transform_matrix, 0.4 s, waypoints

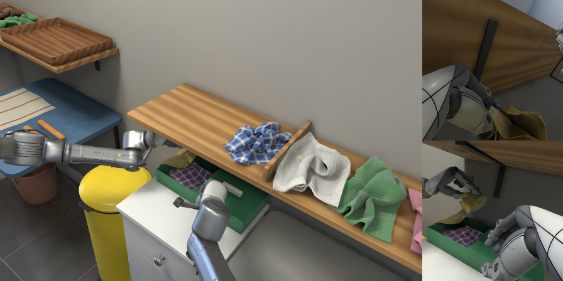R 689 -121 893, 15 50 -85, 91 26 31, 24, tips 15 30 134, 26 71 135, 7 71 135, -11 44 71. L 829 35 950, 68 -67 -29, -3 37 -93, 0, tips 17 -41 135, 25 -55 136, 9 -52 136, -11 -46 60. Base. Camera 162 -572 1637, 62 51 -60, 67 -74 7
right matrix: -0.376 0.915 0.147 0.689 0.824 0.258 0.504 -0.121 0.423 0.310 -0.851 0.893; gripper: 0.024; thumb: 0.015 0.030 0.134; index: 0.026 0.071 0.135; middle: 0.007 0.071 0.135; ring: -0.011 0.044 0.071
left matrix: -0.732 -0.028 0.680 0.829 -0.641 0.367 -0.674 0.035 -0.230 -0.930 -0.287 0.950; gripper: 0.000; thumb: 0.017 -0.041 0.135; index: 0.025 -0.055 0.136; middle: 0.009 -0.052 0.136; ring: -0.011 -0.046 0.060
base: 0.000 0.000 0.000

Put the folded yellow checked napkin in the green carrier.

right matrix: -0.377 0.915 0.143 0.689 0.824 0.261 0.502 -0.120 0.422 0.307 -0.853 0.893
left matrix: -0.738 -0.035 0.673 0.830 -0.628 0.399 -0.668 0.023 -0.245 -0.916 -0.317 0.946; thumb: 0.020 -0.065 0.125; index: 0.022 -0.041 0.130; middle: 0.005 -0.041 0.130; ring: -0.011 -0.046 0.061
